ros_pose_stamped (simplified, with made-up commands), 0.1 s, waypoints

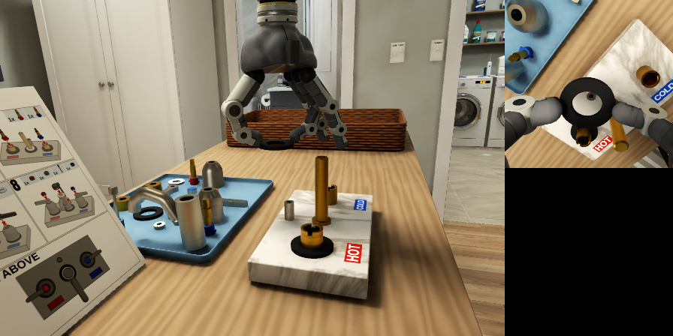R 539 12 998, 3 0 -100, -73 -68 -3, 48, tips 0 -38 160, 30 100 174, 0 33 161, -30 101 173. Base. Camera 327 537 1117, 43 -86 -28, -90 -43 -5
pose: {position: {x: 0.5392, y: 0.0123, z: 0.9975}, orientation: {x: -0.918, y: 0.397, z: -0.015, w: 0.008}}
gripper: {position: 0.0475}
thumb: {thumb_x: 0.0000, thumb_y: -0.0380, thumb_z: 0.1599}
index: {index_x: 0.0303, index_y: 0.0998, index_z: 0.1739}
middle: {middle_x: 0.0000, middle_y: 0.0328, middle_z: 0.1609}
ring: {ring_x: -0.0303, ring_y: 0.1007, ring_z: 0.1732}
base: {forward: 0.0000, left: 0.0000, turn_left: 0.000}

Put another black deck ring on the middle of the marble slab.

pose: {position: {x: 0.4755, y: 0.0250, z: 1.0052}, orientation: {x: -0.916, y: 0.401, z: -0.007, w: 0.004}}
gripper: {position: 0.0328}
thumb: {thumb_x: 0.0000, thumb_y: -0.0341, thumb_z: 0.1584}
index: {index_x: 0.0303, index_y: 0.1008, index_z: 0.1736}
middle: {middle_x: 0.0000, middle_y: 0.0272, middle_z: 0.1591}
ring: {ring_x: -0.0303, ring_y: 0.1008, ring_z: 0.1731}
base: {forward: 0.0004, left: 0.0000, turn_left: 0.000}
